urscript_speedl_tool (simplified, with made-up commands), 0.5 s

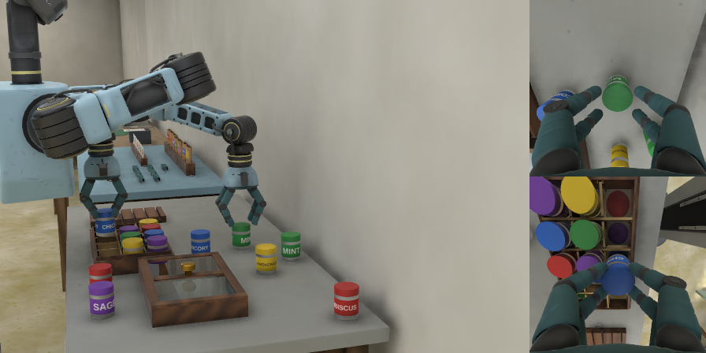R -385 387 1584, 0 100 0, -96 0 -28, 26, tips 19 -21 131, 19 22 130, -19 21 130, -19 -21 131. L -64 427 1646, 0 100 0, 96 0 27, 42, tips 19 29 131, 19 -29 131, -19 -29 131, -19 29 131. Base. Camera 502, 0 19 98, 100 1 0

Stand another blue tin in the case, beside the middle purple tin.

right: speedl(in_tool([-0.001, 0.001, 0.078, 0.00, 0.00, 0.00]), a=5)
right: rq_move(230)
right: set_thumb([-0.001, 0.008, -0.005])
right: set_index([0.000, -0.012, -0.006])
right: set_middle([0.000, -0.010, -0.004])
right: set_ring([0.000, 0.011, -0.006])
left: speedl(in_tool([0.000, 0.000, 0.011, 0.00, 0.00, 0.00]), a=5)
left: rq_move(158)
left: set_thumb([0.000, 0.000, 0.000])
left: set_index([0.000, 0.000, 0.000])
left: set_middle([0.000, 0.000, 0.000])
left: set_ring([0.000, 0.000, 0.000])
set_base([0.000, 0.000, 0.000])
